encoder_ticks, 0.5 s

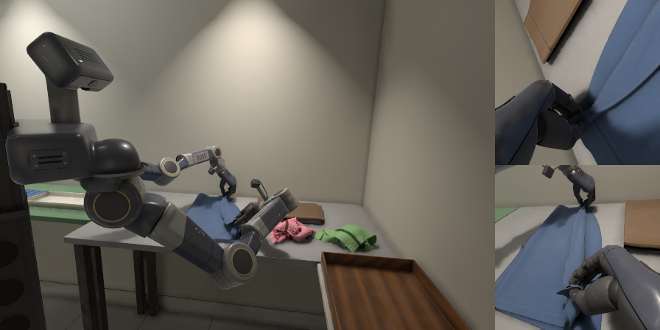R joints 25 56 -48 60 94 -84 -11, 531 -38 839, -53 51 -67, 69 73 1, 1, tips 13 42 123, 21 58 126, 4 58 126, -13 54 122, -28 56 109. L joints 6 80 35 18 -22 -70 -68, 732 322 813, 2 39 -92, -71 65 26, 0, tips 18 -43 122, 21 -58 126, 4 -56 125, -12 -55 122, -27 -57 110. Torso joints 452. Base. Camera -60 -797 1259, 63 75 -21, 77 -64 2
2333,2681,1504,2735,3116,1095,1922,1,13,42,123,21,58,126,4,58,126,-13,54,122,-28,56,109,2119,2954,2449,2249,1793,1249,1270,0,18,-43,122,21,-58,126,4,-56,125,-12,-55,122,-27,-57,110,452,0,0,2048

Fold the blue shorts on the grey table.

2334,2685,1507,2729,3117,1090,1919,23,15,28,125,21,66,125,4,66,125,-13,66,121,-28,69,109,2111,2942,2461,2280,1809,1251,1258,23,14,-28,124,21,-66,125,4,-66,125,-13,-67,121,-27,-69,110,452,0,0,2048
